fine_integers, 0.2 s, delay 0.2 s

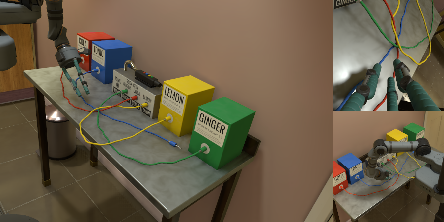R 457 101 61, 5 -74 -67, 5 -67 74, 31. Camera -81 -893 605, 65 59 -47, 72 -68 15
45681,10079,6138,23053,839,365,3114

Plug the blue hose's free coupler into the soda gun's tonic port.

46876,7701,2680,23041,841,350,3114
